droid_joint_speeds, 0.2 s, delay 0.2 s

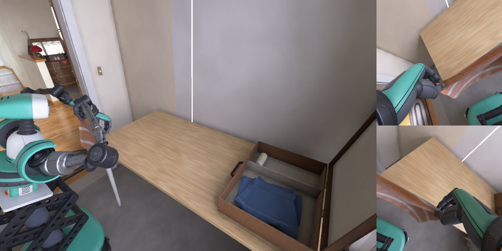R joints 128 62 -67 129 99 -102 69, 411 -161 231, -20 6 -98, 98 1 -20, 0, tips 16 43 123, 16 60 126, 3 55 125, -13 50 122, -27 52 109. L joints 145 50 -85 127 104 -94 79, 407 90 229, -20 -5 -98, -98 1 20, 0, tips 20 -47 122, 16 -62 126, 4 -53 124, -12 -51 122, -28 -53 110. Torso joints 101. Base. Camera -3 -1111 785, 69 52 -50, 60 -80 -1

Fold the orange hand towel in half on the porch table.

[-0.27, 0.13, -0.12, 0.19, -0.20, 0.19, 0.02, 1.00, 0.000, 0.000, 0.000, 0.000, 0.000, 0.000, 0.000, 0.000, 0.000, 0.000, 0.000, 0.000, 0.000, 0.000, 0.000, -0.22, 0.05, -0.14, 0.20, -0.23, 0.14, 0.11, 1.00, 0.000, 0.000, 0.000, 0.000, 0.000, 0.000, 0.000, 0.000, 0.000, 0.000, 0.000, 0.000, 0.000, 0.000, 0.000, 0.000, 0.000, 0.000, 0.00]
